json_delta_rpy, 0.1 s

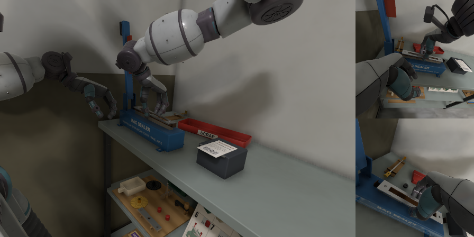R 469 205 106, 2 0 -100, 100 -3 2, 31, tips 21 29 153, 33 81 154, 9 81 154. L 293 273 107, 6 -71 -70, -98 -19 11, 30, tips 21 -33 153, 30 -83 155, 6 -83 155. Base. Camera -27 -439 334, 68 68 -29, 72 -68 10

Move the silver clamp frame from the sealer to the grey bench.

{"right": {"position": {"x": -0.1, "y": 0.2, "z": 0.5}, "grip": 0.14}, "left": {"grip": 0.26}}
